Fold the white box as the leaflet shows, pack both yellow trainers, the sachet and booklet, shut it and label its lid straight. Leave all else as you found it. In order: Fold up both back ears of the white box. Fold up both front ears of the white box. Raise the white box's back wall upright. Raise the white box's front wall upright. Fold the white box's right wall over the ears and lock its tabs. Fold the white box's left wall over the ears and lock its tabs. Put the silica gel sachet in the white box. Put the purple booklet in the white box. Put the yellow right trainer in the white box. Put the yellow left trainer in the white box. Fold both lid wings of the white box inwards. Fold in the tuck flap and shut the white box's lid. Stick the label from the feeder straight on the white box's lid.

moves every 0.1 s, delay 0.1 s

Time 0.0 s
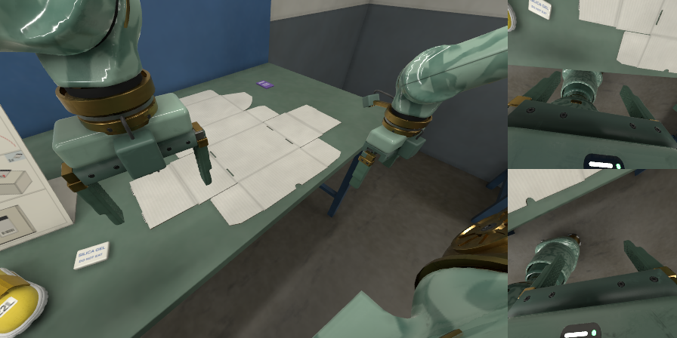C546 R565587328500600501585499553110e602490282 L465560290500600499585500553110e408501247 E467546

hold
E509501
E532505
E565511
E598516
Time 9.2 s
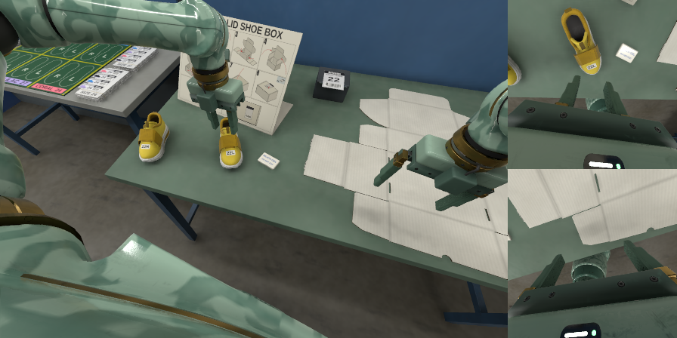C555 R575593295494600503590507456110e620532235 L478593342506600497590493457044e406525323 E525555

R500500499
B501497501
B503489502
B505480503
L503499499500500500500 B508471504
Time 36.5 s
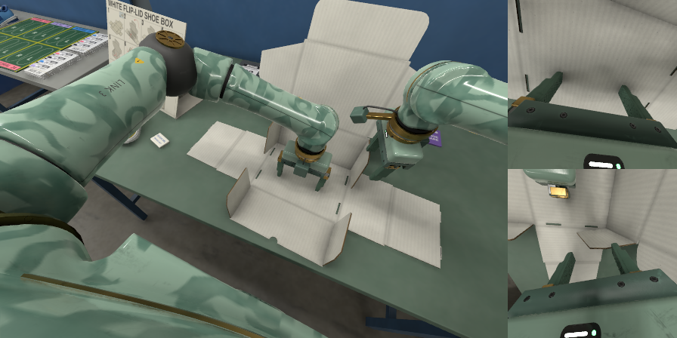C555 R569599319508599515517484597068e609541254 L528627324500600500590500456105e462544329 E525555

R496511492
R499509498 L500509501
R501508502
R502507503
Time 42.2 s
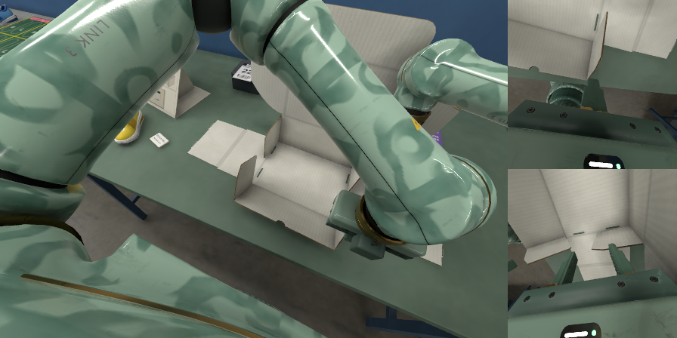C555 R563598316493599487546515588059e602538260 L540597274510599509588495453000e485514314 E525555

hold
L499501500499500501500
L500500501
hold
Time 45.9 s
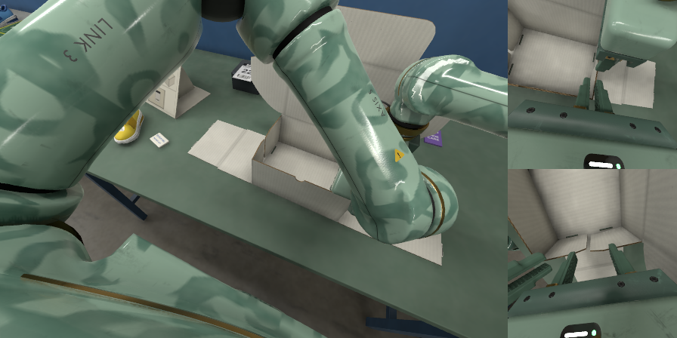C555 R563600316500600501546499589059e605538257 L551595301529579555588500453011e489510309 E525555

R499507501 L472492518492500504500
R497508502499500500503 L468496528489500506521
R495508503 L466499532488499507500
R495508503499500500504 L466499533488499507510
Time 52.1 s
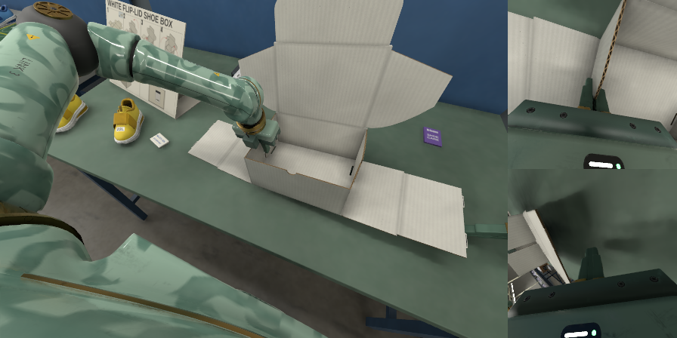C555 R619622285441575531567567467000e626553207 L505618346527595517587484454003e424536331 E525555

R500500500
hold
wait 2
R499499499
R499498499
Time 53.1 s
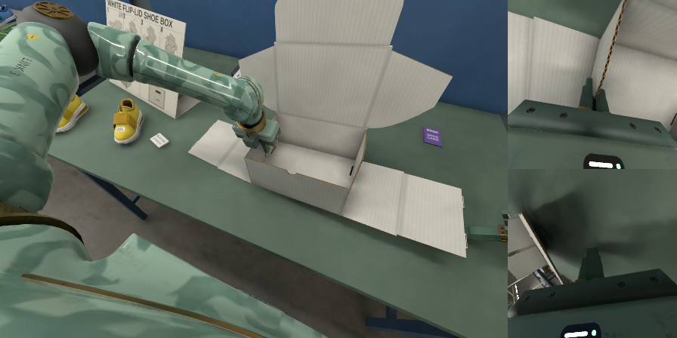C555 R619624285441574531566567465000e626553207 L505618346527595517587484454003e425536331 E525555

R460496520
R467478516e502489502
R483460508
R487454506 L501503499501500502500
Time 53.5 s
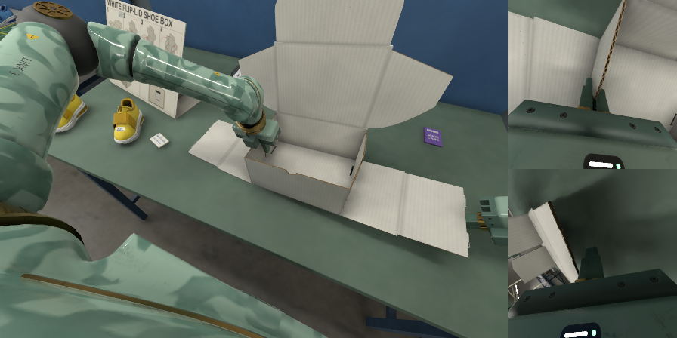C555 R607617291441574531566567465000e626552208 L505618346527595517587483454003e425536330 E525555

R482456509 L502503498502500505500
R476461512 L502503498503499507500
R471466515500500499500 L502503498504499508500
R468473516499499496500 L502503499503500507500
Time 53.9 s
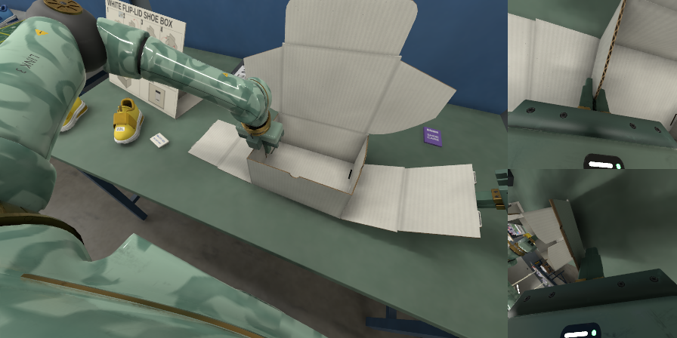C555 R599601295441574531566567465000e627545207 L506618346521596520588490454003e429535331 E525555

R466478517497499494500e498485523 L501503499503500506500
R464482518495500490500 L500504499
R463486519493500487500
R462491519492500486500 L499505500
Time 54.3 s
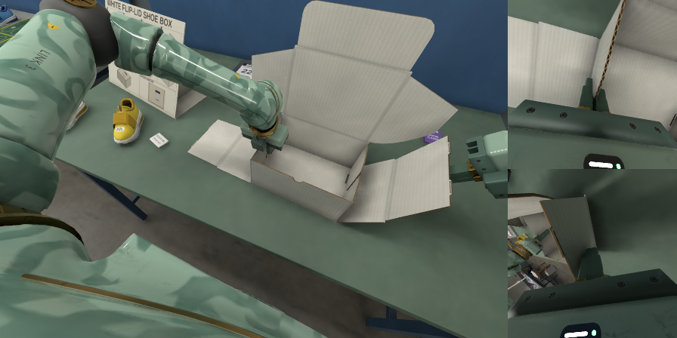C555 R583590304451583526574556462000e626538217 L506618346513596525589500453003e434533332 E525555

R462495519493500486500
R465501518493500485500
R470507516492500484514
R477511512492500484500
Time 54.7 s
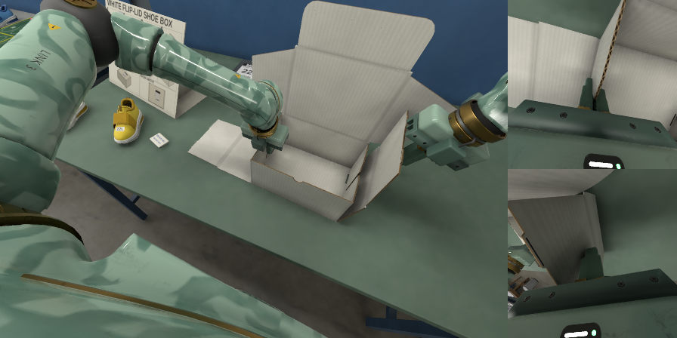C555 R567589312471594515584533456000e619529238 L507618346513596525589500453003e435533332 E525555

R483514508492500484534
R490515505492500484500
R491515504492500485540
R489519505495500491537
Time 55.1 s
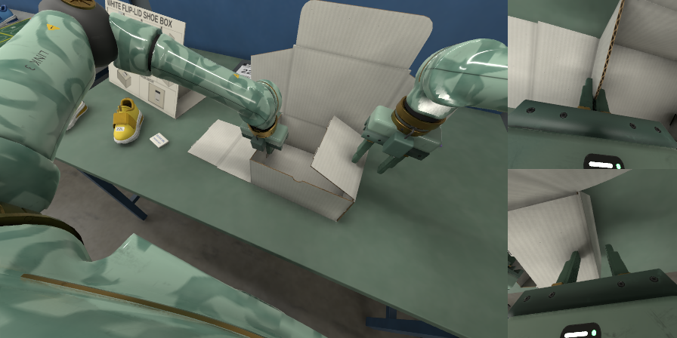C555 R561594315495600503588506454061e606523255 L506618346513596524589500453003e434533332 E525555

R487524507498500497517
R489527506500500500500 L500506499
R493528504500500500485 L500507499
R499527500499500498500 L499508499
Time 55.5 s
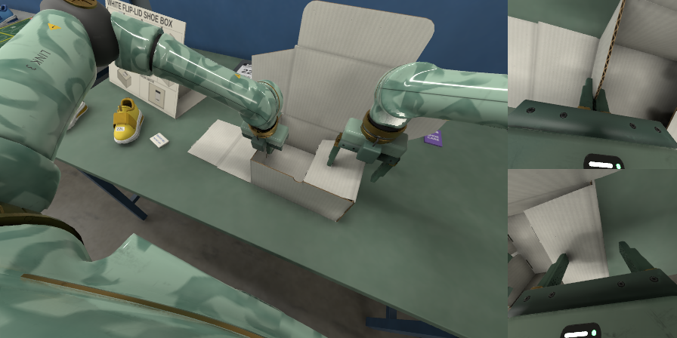C555 R556605318500600500588500453092e598527263 L507618346513596525588500453003e435533332 E525555

R505524497498500495484e493507506 L499509499
R509519496497500494500
R510513496497500494485
R510510496497500494500
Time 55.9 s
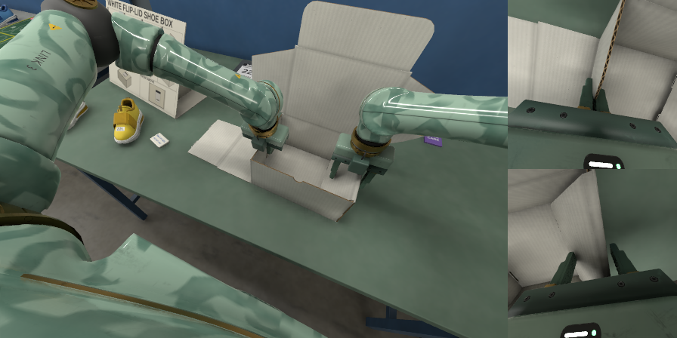C555 R558613317506600497588493453063e595531266 L507618346513596525589500453003e435533332 E525555

R509506496498500495489
R508503497
R509502496499499499489 L499509500
hold
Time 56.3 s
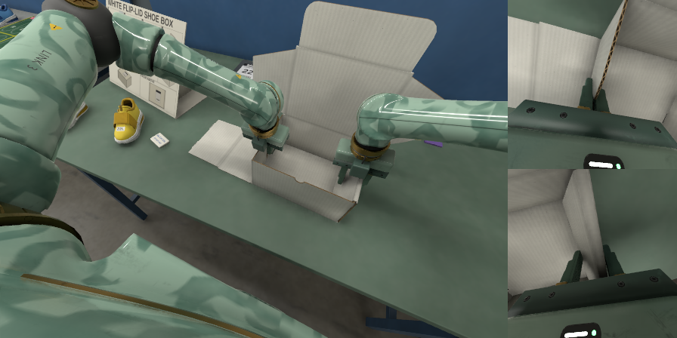C555 R561616315511599495588488453035e595531266 L507618345513596525589500453003e435533332 E525555

R506503497499500499490
R505502498499500499490
R505503498499500497490
R504503499498499497490
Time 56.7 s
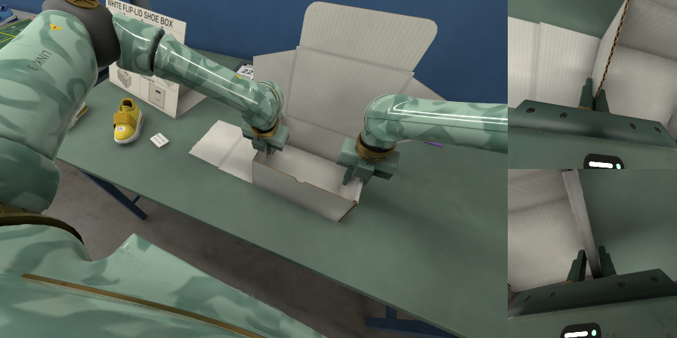C555 R562616315508600496588491453024e597532264 L507618345513596525589500453003e435533332 E525555

R503503499498499496490
R503503499498500496491
R502503499498500496493
R502503499498499496493
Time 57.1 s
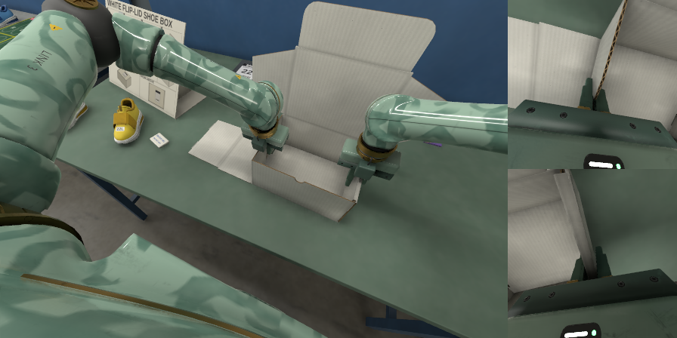C555 R562615315507600496588492453014e597532264 L507618346513596525589500453003e435533332 E525555

R502503500498499497493
R500504500500499500500
R499504501501499503497
R499504500500499501500
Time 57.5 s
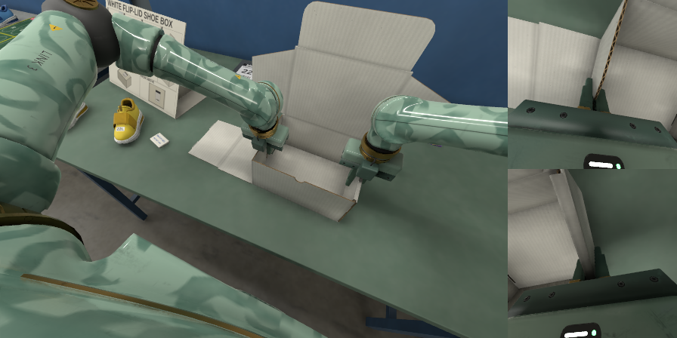C555 R562616315502600500588499453010e600533262 L507618346513596525589500454003e435533332 E525555

R500504500
R499509500
R499515500499500499500
R500519500
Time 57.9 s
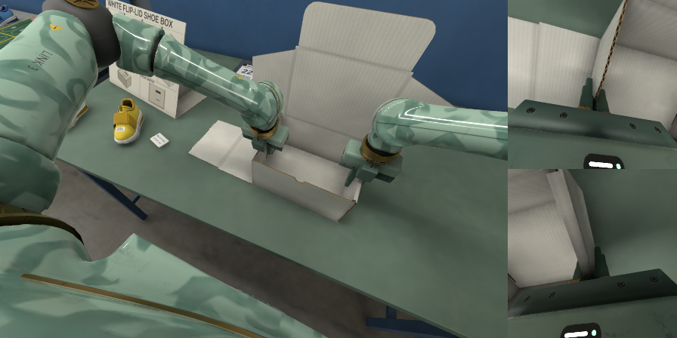C555 R562617315501600500588499453010e601534262 L507618346513596525589500454003e435533332 E525555

R500519500
R500516500
R500515500499499499510
hold
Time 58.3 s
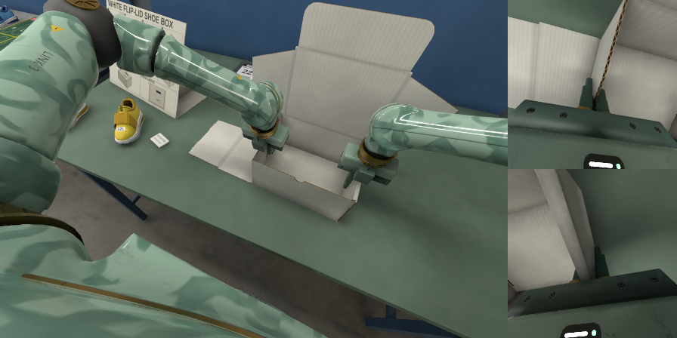C555 R562620316501600501588499453012e600536263 L507618346513596525589500454003e435533333 E525555

hold
hold
R500514500498499500516
R499509500
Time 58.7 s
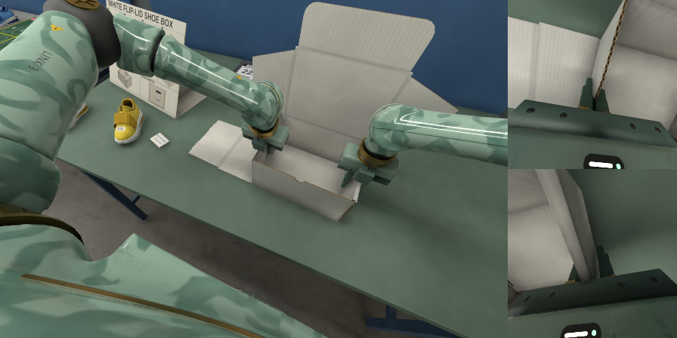C555 R562620316501600501588500453033e600536263 L507618346513596525589500454003e435533333 E525555

R498503501499499500500
R497499502
R495496502
R496496502
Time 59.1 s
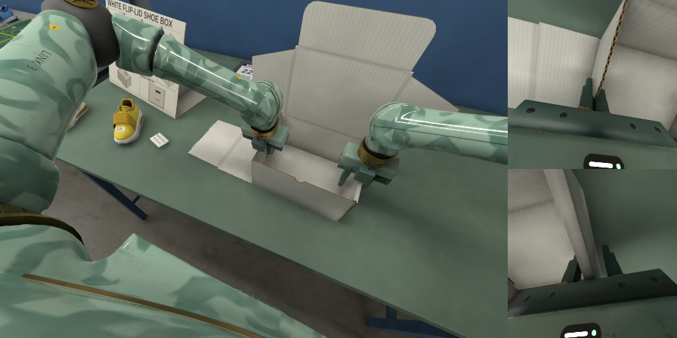C555 R561619315500600500588500453036e600536262 L507618345513596525589500453003e435533332 E525555

hold
R500500501500500501500
hold
hold
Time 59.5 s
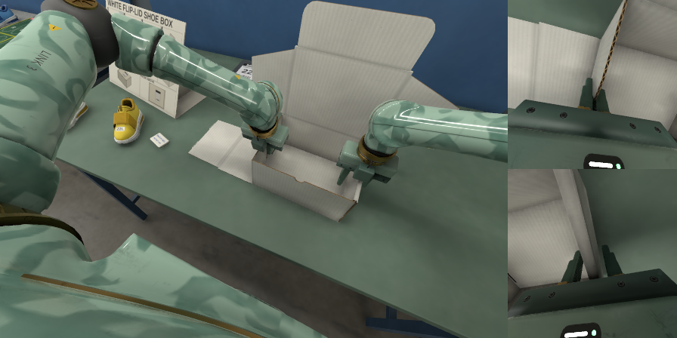C555 R560618316500600500589500454036e600535262 L507618345513596525589500453003e435533332 E525555

hold
hold
hold
R500501501
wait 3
R503502499500500500488 L499504500500500500531
R506504498 L499496499499500501500
R504504499 L498477498496500502500
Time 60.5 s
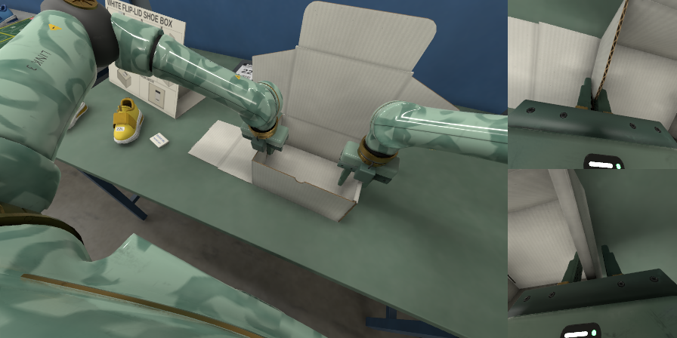C555 R561619315500600500588500453024e600535261 L506618345513596524589500454023e435533332 E525555

R501503499 L497457496493500503500
R501504499 L495451495491500505500
R501504499500500500476 L493453497490500505492
L484465505489500501500
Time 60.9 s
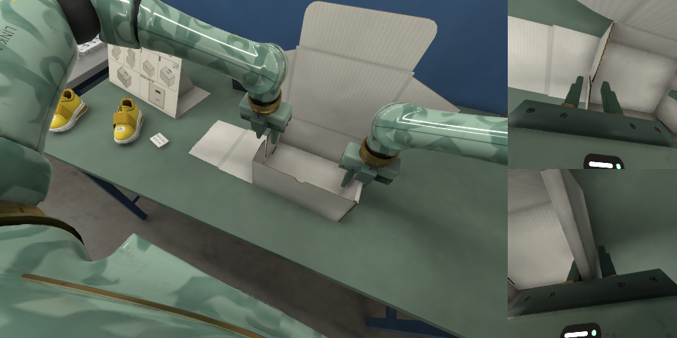C555 R562619315500600500588500453012e601536261 L505601344508599514588500453034e433524331 E525555

L472479513488501496483
L462489519487501494500
L459494521487501493496
L459498521490500491500
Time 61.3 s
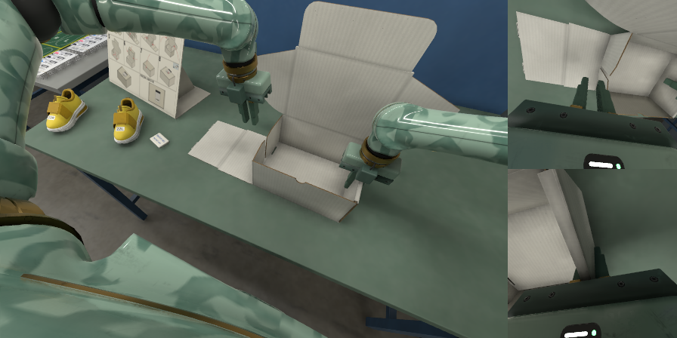C555 R562619315500600500588500453009e601536261 L492592350513599496588486454013e420522328 E525555

R500504499 L459501522492500488497
R500504499501499502500 L458504522493500488500
R501504499502499504500 L458504522494500488500
R501504498503500506500 L459504521494500488500
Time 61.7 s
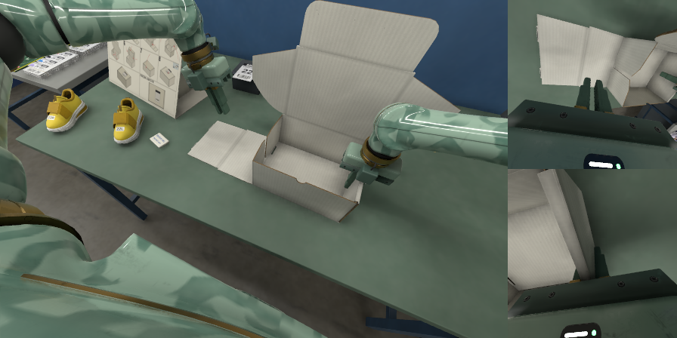C555 R562619315498600501589502454009e602536260 L474593359530594484583465457009e404530323 E525555

R502504498504500508500 L460504521494500488491
R502504498504500509500 L460504521494500488500e493509496
R502504498504500509500 L462505520494500488500e499511500
R502504498504501508500 L470512516495500489500e503518502
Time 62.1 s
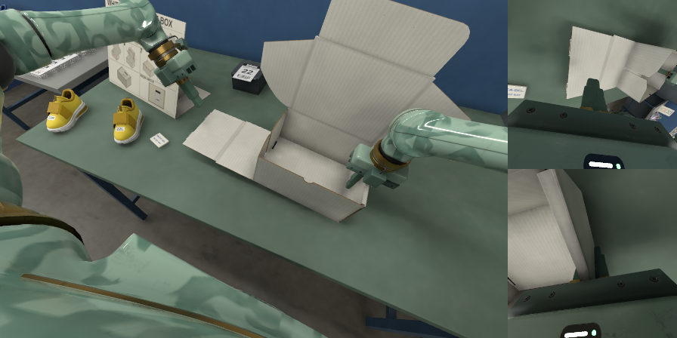C555 R563619315487599507588515455009e607539255 L456594369548584475575446461000e397536319 E525555

R502503498503501507500 L480521510496500492500e507524505
L491530504497500495500e509524504
L500536500498500497500e510523504
L503538499499500497500e511523504
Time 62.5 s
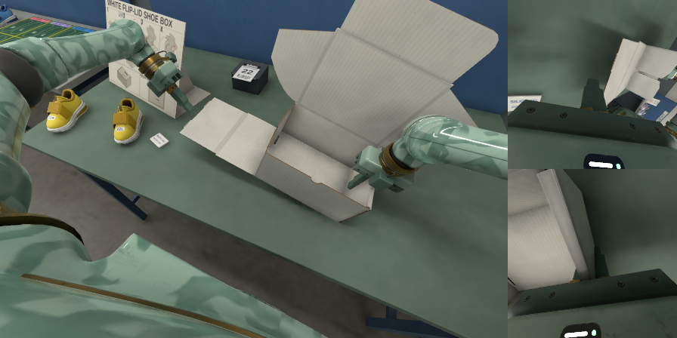C555 R564619314480597511586523455009e611541251 L449605372557577470568436464000e400545320 E525555

L504535498499500497500e511523502
R500503500500500501500 L503521498
hold
hold
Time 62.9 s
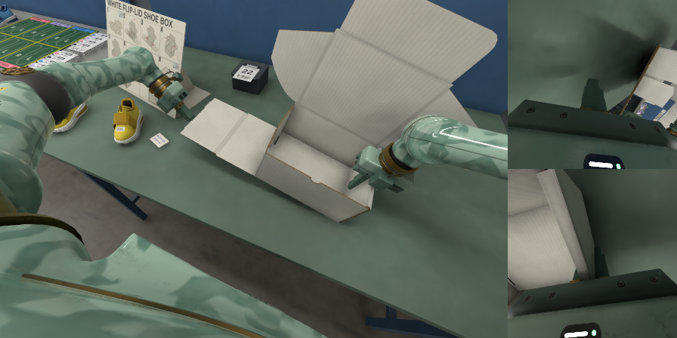C555 R564619314480597511586523455009e611541251 L450617372559574469566433465000e404554321 E525555

L500500500
R499503499 L503500498
L521500489e493504496
L537497481e490507493
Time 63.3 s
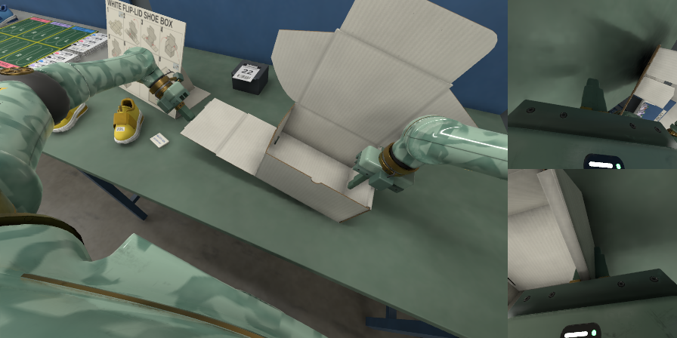C555 R564619314480597511586523455009e611541251 L451617371559574469566433465000e404554321 E525555

L530485485
R499503499499500500500 L514472493
R498503500497500497500 L511469494
R497503500495500493500 L515471492
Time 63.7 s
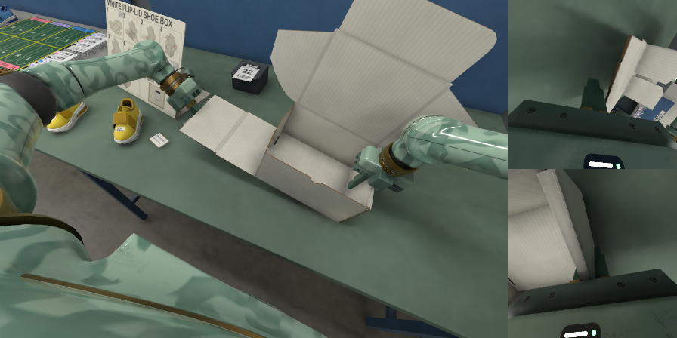C555 R564619314481598511587522455009e611541251 L462609365559575470566434465000e399553319 E525555

R497503500494500491500 L523470489
R497504501494500491500 L528470485
R497504500495500491500 L532473483501500503500
R498504500495500493500 L534478483503500507500
